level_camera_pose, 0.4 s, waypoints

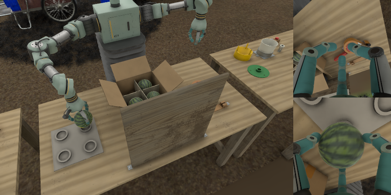R -386 816 614, 5 100 -1, -71 4 70, 94, tips 0 -57 146, 46 27 146, -47 28 146. L 305 613 1063, 0 100 0, 92 0 38, 28, tips 0 22 146, 19 -11 147, -19 -11 147. Base. Camera 921, -2 73 68, 100 2 0
R404704404505600499429504570094t500500500i500500500m500500500 L576653516500600500592500538028t500500500i500500500m500500500 B500500500

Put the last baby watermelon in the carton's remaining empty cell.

R420666422516594470437533571079t500537493i455474483m545474484 Lt500501500i500499499
